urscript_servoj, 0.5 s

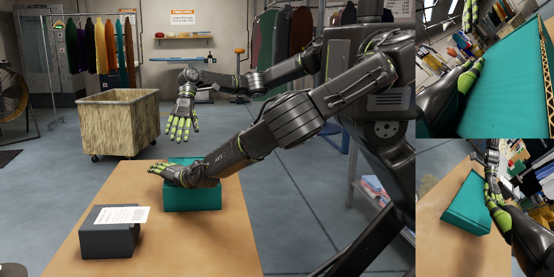R joints 57 37 -49 78 88 -77 -57, 539 -166 132, 7 0 -100, 10 99 1, 29, tips 56 104 74, 26 142 99, 5 153 102, -17 145 97, -40 123 85. L joints 71 29 -113 73 59 11 18, 570 31 16, 29 -37 -88, -49 73 -47, 30, tips 55 -104 74, 27 -143 97, 5 -153 102, -18 -145 97, -40 -123 85. Torso joints 435. Base. Camera 467 974 458, 0 -96 -28, -100 1 -2
servoj([0.9889, 0.6375, -0.8619, 1.3670, 1.5404, -1.3416, -0.9908]) # right
rq_move(178) # right
set_thumb([0.056, 0.104, 0.074]) # right
set_index([0.026, 0.142, 0.099]) # right
set_middle([0.005, 0.153, 0.102]) # right
set_ring([-0.017, 0.145, 0.097]) # right
set_little([-0.040, 0.123, 0.085]) # right
servoj([1.2341, 0.5118, -1.9684, 1.2752, 1.0246, 0.1935, 0.3220]) # left
rq_move(176) # left
set_thumb([0.055, -0.104, 0.074]) # left
set_index([0.027, -0.143, 0.097]) # left
set_middle([0.005, -0.153, 0.102]) # left
set_ring([-0.018, -0.145, 0.097]) # left
set_little([-0.040, -0.123, 0.085]) # left
set_torso([0.435])
set_base([0.000, 0.000, 0.0000])

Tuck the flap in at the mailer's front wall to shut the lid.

servoj([1.0310, 0.5889, -0.8518, 1.1929, 1.5481, -1.3520, -1.2492]) # right
rq_move(177) # right
set_index([0.027, 0.144, 0.096]) # right
set_ring([-0.017, 0.146, 0.097]) # right
set_little([-0.040, 0.123, 0.084]) # right
servoj([1.3059, 0.5297, -1.9879, 1.3158, 1.0178, 0.1551, 0.3656]) # left
rq_move(175) # left
set_thumb([0.055, -0.104, 0.075]) # left
set_middle([0.004, -0.153, 0.103]) # left
set_ring([-0.018, -0.145, 0.098]) # left
